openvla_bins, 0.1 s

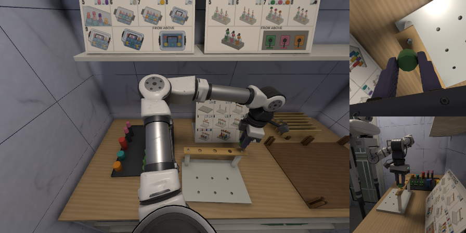R 303 114 530, 0 76 65, -30 62 -73, 29. Base. Camera 639, 0 -76 -65

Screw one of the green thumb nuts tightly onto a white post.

131 133 129 129 130 128 43 128 128 128
